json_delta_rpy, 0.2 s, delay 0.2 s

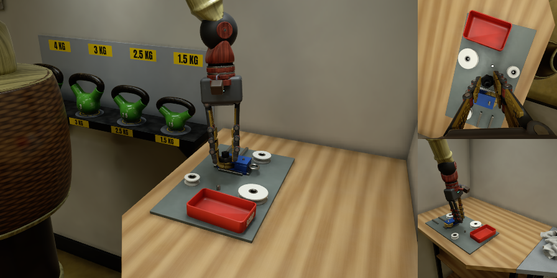R 329 -492 940, -7 -15 -99, -50 86 -10, 31. Base. Camera -324 -907 1303, 75 53 -39, 59 -81 2

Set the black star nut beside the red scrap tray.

{"arm": {"position": {"x": -14.5, "y": 5.7, "z": 1.3}, "rotation": {"roll": -5.2, "pitch": 4.8, "yaw": 4.2}, "grip": 0.01}}
